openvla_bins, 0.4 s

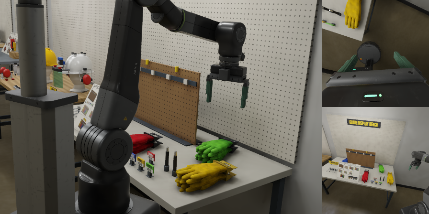R 217 -19 1243, -4 97 25, 86 16 -49, 110. Base. Camera 718, 4 -97 -25

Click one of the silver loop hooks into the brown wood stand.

128 128 129 128 128 128 255 172 223 115
